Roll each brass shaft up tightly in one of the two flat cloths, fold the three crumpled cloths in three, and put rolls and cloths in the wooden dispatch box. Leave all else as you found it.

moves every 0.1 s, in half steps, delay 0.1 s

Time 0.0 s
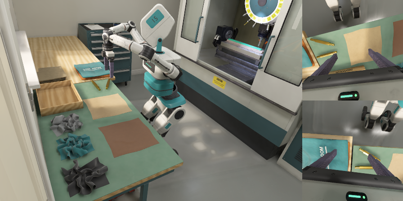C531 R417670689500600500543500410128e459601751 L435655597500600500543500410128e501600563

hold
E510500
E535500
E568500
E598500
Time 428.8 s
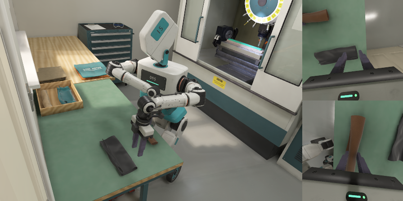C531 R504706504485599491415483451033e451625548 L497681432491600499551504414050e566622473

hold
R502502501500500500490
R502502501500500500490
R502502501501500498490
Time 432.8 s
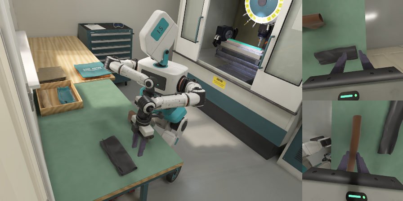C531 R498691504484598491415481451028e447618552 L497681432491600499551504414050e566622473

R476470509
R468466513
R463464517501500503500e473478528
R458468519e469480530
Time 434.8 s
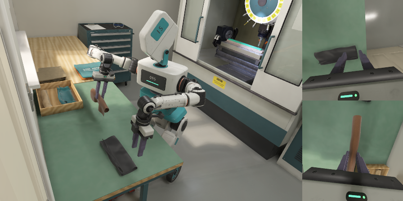C531 R427674540481598489416478451028e406621612 L497681432491600499551504414050e566622473

R423496544
R424496542
R429496543
R430496544
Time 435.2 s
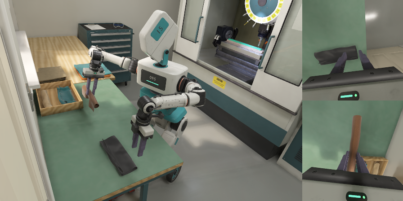C531 R409674550481598489415478451028e405627627 L497681432491600499551504414050e566622473

R433496543499500502500
R433496543
R432496545501500503500
R432496545
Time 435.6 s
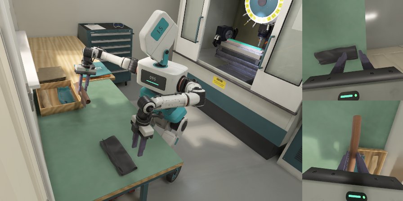C531 R394674560481597488416477451028e406632638 L497681432491600499551504414050e566622473

R435496544
R434498546
R432498545499500502500
R431496542
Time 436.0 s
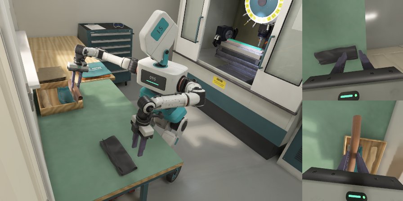C531 R379674570480597488416477451028e408636645 L497681432491600499551504414050e566622473

R434496542
R435498537e505498510
R439500530
R451504522
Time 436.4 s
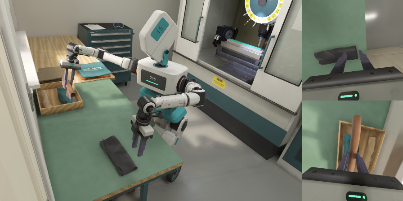C531 R364675579480597488416477451028e409638649 L497681432491600499551504414050e566622473

R463510515
R470514510
R474518507
R480520506
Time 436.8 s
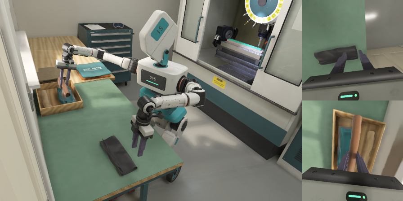C531 R355678582480597488416477451028e409638649 L497681432491600499551504414050e566622473

R483518504
R489514503
R493510500
R496506500
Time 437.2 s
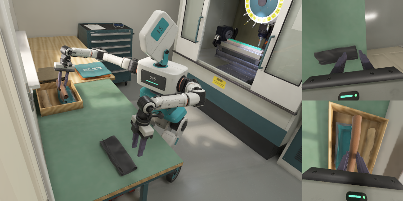C531 R352683583480597488416477451028e409639649 L497681432491600499551504414050e566622473

R498502499499500502500
hold
hold
hold
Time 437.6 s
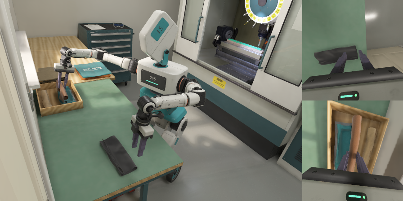C531 R351684583479597488416476451028e409639649 L497681432491600499551504414050e566622473

hold
hold
R503494499
hold
R500494500
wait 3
R503498499
R502502501
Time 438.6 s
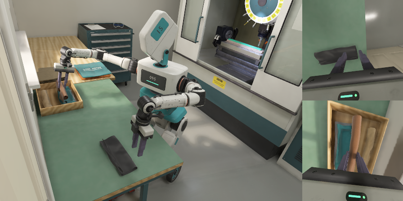C531 R351684583479597488416476451028e409639649 L497681432491600499551504414050e566622473

R500508500
R498514499
R498518499
R495520497
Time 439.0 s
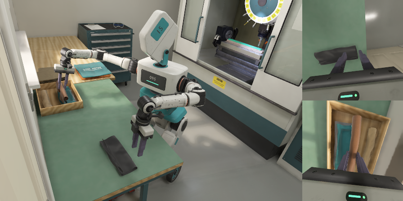C531 R351686583479597488416476451028e409640649 L497681432491600499551504414050e566622473

R490518494
R486514492
R483510489
R481508488
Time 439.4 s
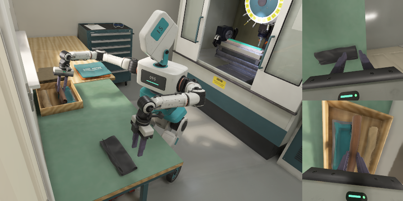C531 R349691581479597488416476451028e408640648 L497681432491600499551504414050e566622473

R481508488
R481508488
R483508489
R483510489
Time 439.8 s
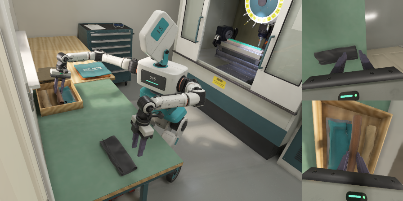C531 R344694579479597488416476451028e407640644 L497681432491600499551504414050e566622473

R481510488
R483510489
R488510493
R490510494
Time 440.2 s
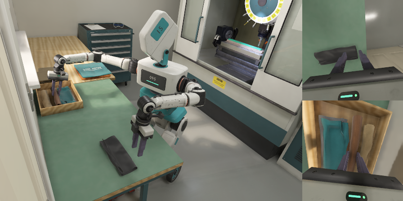C531 R340697577480597488416476451028e405640639 L497681432491600499551504414050e566622473

R492510495
R493510496
R495508497
R497506498
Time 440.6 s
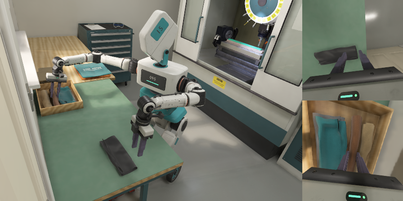C531 R338701575479597488416476451028e405640637 L497681432491600499551504414050e566622473

R498504499e499494497
R498504499
R498502499
R500504500
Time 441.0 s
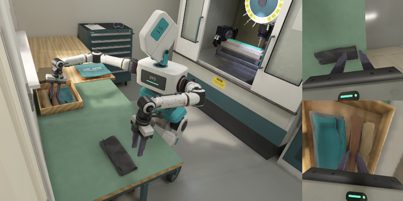C531 R337703575479597488416476451028e405640636 L497681432491600499551504414050e566622473

hold
R500498500
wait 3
R500500500500500500510
R500500500500500500505
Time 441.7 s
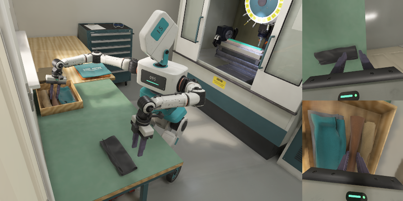C531 R337704575479597488416476451028e405640636 L497681432491600499551504414050e566622473

R502498501
hold
hold
hold
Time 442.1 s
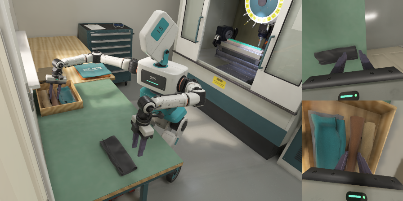C531 R337704575479597488416476451033e405640636 L497681432491600499551504414050e566622473

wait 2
R500500500500500500504
hold
R500496500500500500509
R500494500
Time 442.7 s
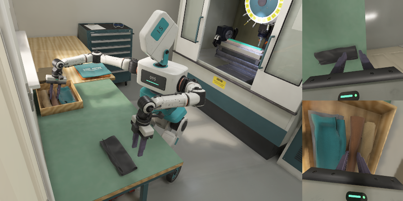C531 R337704575479597488416476451033e405640636 L497681432491600499551504414050e566622473

R500492500500500500509
R502490501
R503488502
R502490501
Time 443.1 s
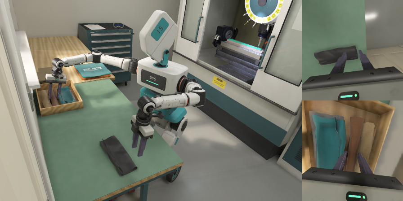C531 R338702575479597488416476451043e405640636 L497681432491600499551504414050e566622473

R502490501
R503486502
R505480503500500500503
R505476503500500500503
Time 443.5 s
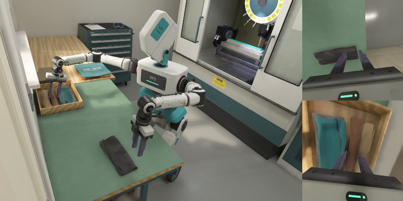C531 R338699575479597488416476451043e405639637 L497681432491600499551504414050e566622473

R505472503500500500504
R510464504
R511458505500500500506
R510456506
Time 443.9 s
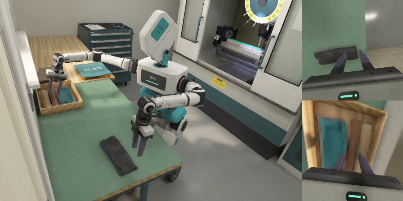C531 R340693576479597487416475451047e405638638 L497681432491600499551504414050e566622473

R508458505
R508462505
R507472504
R503482502
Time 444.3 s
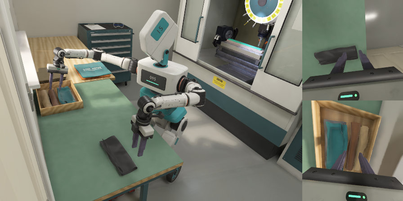C531 R342683577479597487416475451050e406636639 L497681432491600499551504414050e566622473

R502490501501500498503
hold
hold
hold
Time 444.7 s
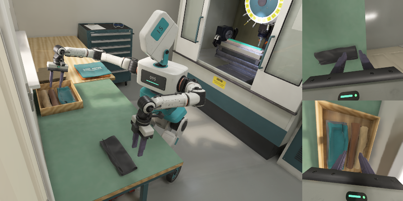C531 R342681578480597488416476451052e406635639 L497681432491600499551504414050e566622473

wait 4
R500502500
hold
R500502500
hold
hold
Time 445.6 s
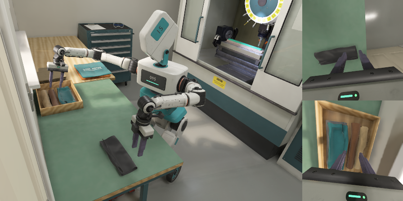C531 R342681578480597488416476451053e406635639 L497681432491600499551504414050e566622473

R507498497500502500500
R515498495500504500500
R526496488498508499500 L498502499
R539496482498512496500
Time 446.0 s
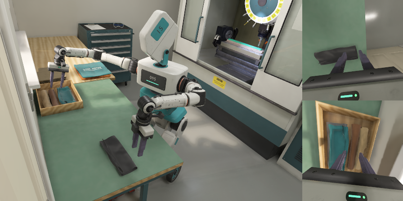C531 R345681577479597488415476453053e406635639 L497681432491600499551504414050e566622473

R554494477498516496500 L498504499
R566494470499520494500 L498504499501500498503
R574494464497524493500e501490498 L497506498
R579494457497526493500 L497508498
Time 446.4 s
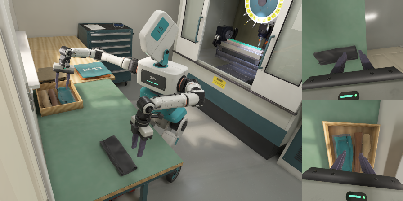C531 R358679571481598489409478466053e406636641 L496682432491600499551504414050e565623473

R581494454495526492500 L498506496
R578498450496528491500 L496506495500498500500
R577500444498530492500 L495506497
R577500437498530492500 L495508497501500498500
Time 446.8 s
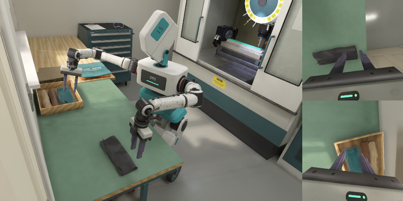C531 R375679560483598491402482487053e406633637 L495683431492600499552504414053e564624473

R576500434495532492500e495480452 L496508495
R574502433495532492500e496480446 L495508497
R574502433496532491500e499478438 L495508497
R574504430496532491500 L496510495501498498500
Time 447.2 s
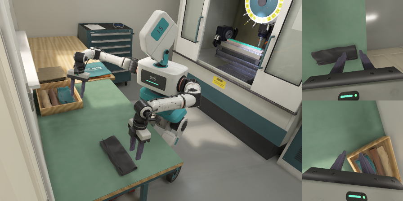C531 R392679545486599492402487512053e404629626 L494685430492600500551504414053e561625473

R572504429497532493500 L496510495
R570506428497534493500 L495508497
R569504427495534492500 L495508497501500498500
R569504427495532492500 L495510497
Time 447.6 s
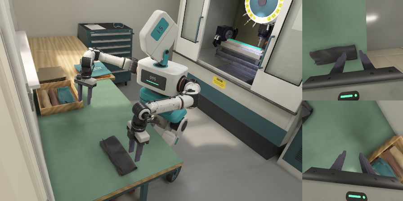C531 R408680529489599493407493537053e405625609 L493687429493600500552504415053e559626473

R569506427497530493500 L493510496
R569506427497530493500e528486421 L494508494500498500500
R567508426498530492500e533486424 L494510494501498498500
R565508425498530492500 L494512494
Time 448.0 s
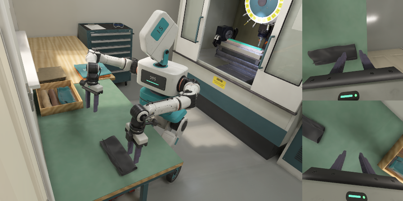C531 R424681513493600494419498558053e410623592 L492689428494600501553504415053e555627474

R566510424500528493500 L493512496501500498500
R564510424499524494500 L493512496
R553512434499520494500 L494510494501498498500
R543514446499516494500 L493510496
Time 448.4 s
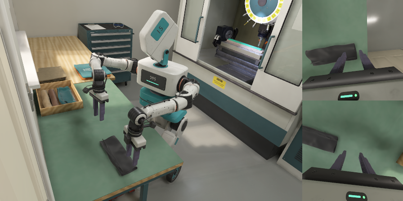C531 R438683496497600495432502574053e420622574 L491692427495600502553504416053e551630475

R536518454499512497500 L493510496
R534520457499510497500 L496510495501500498500
R533524459499510497500 L496508495
R530528460499510497500 L493510496
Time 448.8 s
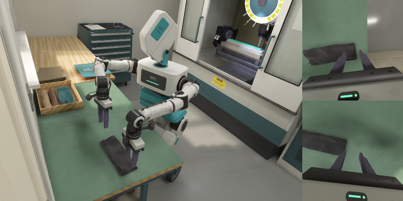C531 R446688486500600496440503580053e429625563 L490694426496600503554505416053e546632476

R528528463499508497500 L495510497
R525530468499506497500 L495508497501498498500
R518526476499504497500 L495506497
R512520481 L495506497
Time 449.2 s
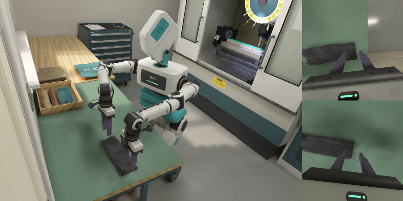C531 R452694478502600496445504583053e436629555 L488696425497600504555505416053e542634478

R508512486
R505508492500502500500 L498502499
R500504496
R501502498
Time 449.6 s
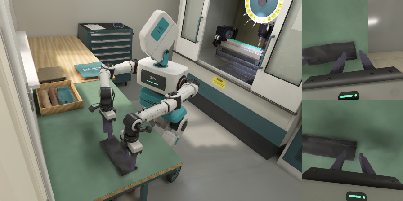C531 R454697476503600496446504584053e440632552 L488697425497600504555505416053e539635480

hold
hold
E502500
E518498
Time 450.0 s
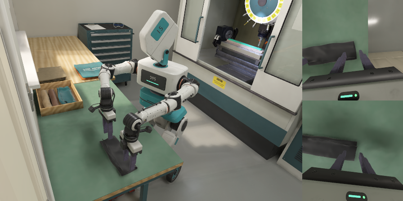C531 R454697476503600496446504584053e440632552 L488697425497600504555505416053e538635480

E546496
E573494
E584493
E573494
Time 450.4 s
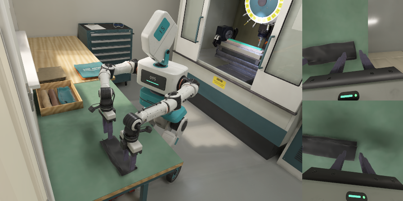C531 R454697476503600496446505584053e440632552 L488697425497600504555505416053e538635480

hold
hold
hold
hold
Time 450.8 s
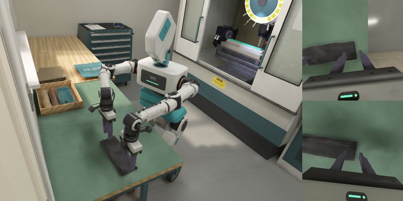C531 R454697476503600496446505584053e440632552 L488697425497600504555505416053e538635480

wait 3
R500502500 L500502500
R500506500 L500506500
R500512500 L499512503
R501516502 L498516504
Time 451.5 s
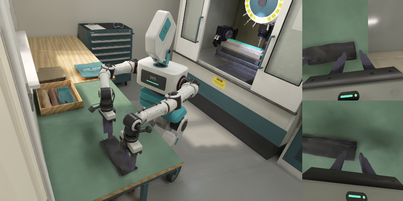C531 R454697476503600496446505584053e440632552 L488697425497600504555505416053e539635479

R503518501 L499520503
R503522501 L498522504
R503524501499500498500 L498522504
R500522500 L499522503
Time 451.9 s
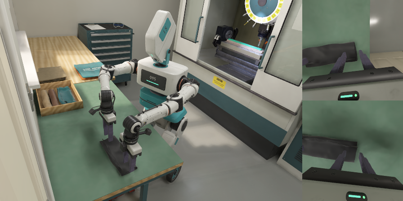C531 R454701476503600496446504584053e439634552 L488701426497600504555505416053e541637478

R500520500 L499520503
R502518499 L498518501
R500514500 L500514500
R500510500 L500510500
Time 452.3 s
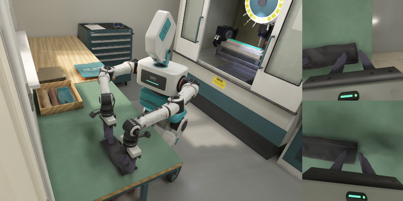C531 R454706476503600496446505584053e439636552 L487706426497600504555505416053e542639477

R501508502 L502508499
R500506500 L500506500
L500504500
R500502500
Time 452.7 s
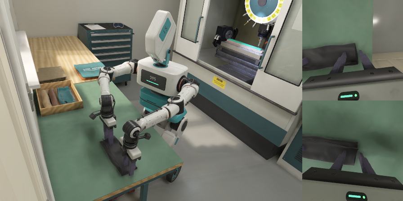C531 R454708476503600496446505584053e438637552 L487708426497600504555505416053e543640477

hold
R500502500500500500494 L500502500502500499496
hold
L500502500500500500500
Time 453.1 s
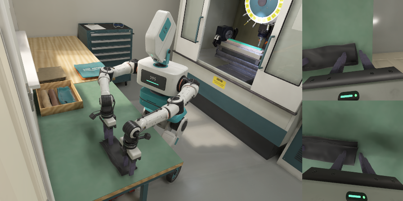C531 R454708476503600496446505584053e438637552 L487708426497600504555505416053e542640477

hold
hold
hold
R502502499500500500494 L498502501500500500494
